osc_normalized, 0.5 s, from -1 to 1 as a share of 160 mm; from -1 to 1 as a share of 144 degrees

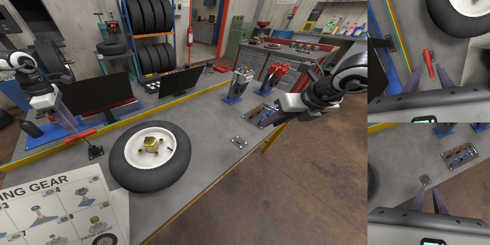R 499 -339 1040, 42 0 -91, 0 -100 0, 27. L 523 470 995, 0 -1 -100, -86 -51 0, 50. Base. Head 0 43. Camera 153 0 1365, 73 0 -68, 0 -100 0

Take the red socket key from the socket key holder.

[0.000, 0.000, 0.000, 0.000, 0.000, 0.000, 0.58, -0.002, 0.007, -0.074, 0.001, 0.000, -0.001, 0.22, 0.000, 0.000, 0.000, 0.000, 0.000]
